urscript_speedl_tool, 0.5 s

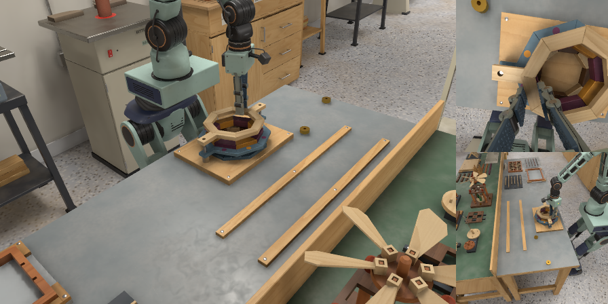R 11 557 1060, -1 100 0, -33 -1 -94, 23. Base. Camera 662, -3 56 83, 100 5 0

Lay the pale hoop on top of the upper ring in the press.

speedl(in_tool([0.001, 0.000, 0.019, 0.00, 0.01, 0.00]), a=5)
rq_move(233)
set_base([0.000, 0.000, 0.000])
